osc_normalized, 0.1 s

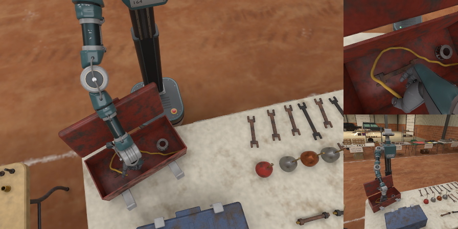R 612 -234 800, 48 -47 -74, -59 45 -67, 29, tips 15 15 124, 15 75 125, 6 44 73, -10 40 65, -21 39 59. Camera 847 -57 1959, -38 8 -92, 23 97 -1

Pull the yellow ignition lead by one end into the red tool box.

[0.000, 0.000, 0.000, 0.000, 0.000, 0.000, 0.42, -0.001, 0.017, 0.000, 0.001, -0.007, 0.000, 0.000, 0.000, 0.000, 0.000, 0.000, 0.000, 0.000, 0.000, 0.000]
